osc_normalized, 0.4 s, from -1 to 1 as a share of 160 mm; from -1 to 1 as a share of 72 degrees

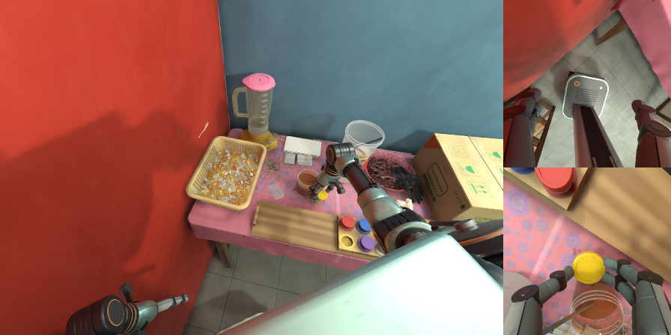R 466 -474 83, 0 0 -100, -2 100 0, 40, tips 0 -27 145, 12 31 147, -12 29 146. L 272 179 130, 6 -18 -98, 17 -97 19, 126, tips 0 75 145, 12 -74 147, -12 -74 147. Base. Camera 122 -30 863, 57 -23 -79, -37 -93 0

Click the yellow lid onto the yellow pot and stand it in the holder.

[0.049, -0.003, -0.013, -0.004, -0.003, 0.014, 0.61, 0.000, 0.000, 0.000, 0.000, 0.000, 0.000, 0.000, 0.000, 0.000, 0.000, 0.000, 0.000, 0.000, 0.000, 0.000, -1.00, 0.000, 0.000, 0.000, 0.000, 0.000, 0.000, 0.000, 0.000, 0.000, 0.000, 0.000, 0.000]
